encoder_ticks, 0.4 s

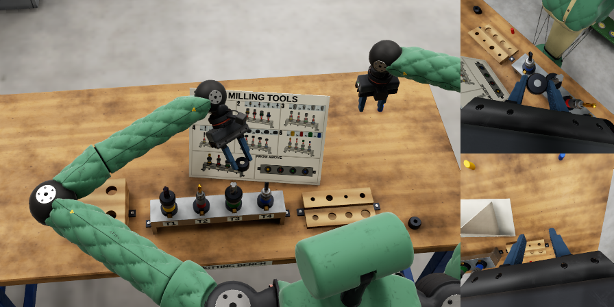R joints 124 45 -116 110 -69 81 53, 721 -203 1052, 0 0 -100, 8 -100 0, 47. L joints 90 58 -82 118 -45 92 -83, 565 192 1022, -55 -38 -74, -56 83 -1, 40. Torso joints 566. Base. Camera -387 272 2426, 57 -3 -82, -5 -100 0
3453,2565,728,3300,1260,2973,2653,47,3066,2705,1119,3386,1533,3098,1109,40,566,0,0,2048

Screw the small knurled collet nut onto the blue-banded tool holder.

3454,2565,729,3300,1261,2974,2653,47,3069,2636,1117,3440,1540,3088,1120,30,565,0,0,2048
